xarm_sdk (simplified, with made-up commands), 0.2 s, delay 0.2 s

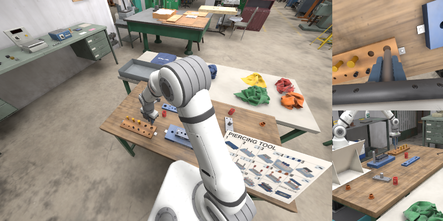R 329 456 114, -1 0 -100, -16 -99 0, 18. Base. Camera -8 182 766, 56 26 -79, 42 -91 0
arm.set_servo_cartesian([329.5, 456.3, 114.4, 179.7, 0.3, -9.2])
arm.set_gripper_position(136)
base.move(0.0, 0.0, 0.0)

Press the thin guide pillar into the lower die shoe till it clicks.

arm.set_servo_cartesian([344.5, 372.1, 116.4, 179.4, -0.1, -26.4])
arm.set_gripper_position(4)
base.move(0.1, 0.0, 0.0)
